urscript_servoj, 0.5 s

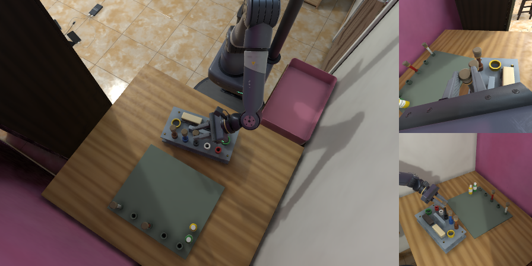R joints -26 32 97 -68 68 -56, 526 18 201, 44 -74 -50, -86 -51 0, 26. Torso joints 472. Base. Camera 824 168 1116, -31 -14 -94, -44 90 1
servoj([-0.4614, 0.5664, 1.6919, -1.1855, 1.1951, -0.9807])
rq_move(194)
set_torso([0.472])
set_base([0.000, 0.000, 0.0000])

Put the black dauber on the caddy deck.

servoj([-0.4601, 0.5760, 1.6946, -1.1880, 1.1884, -0.9707])
rq_move(208)
set_base([0.000, 0.000, -0.0003])
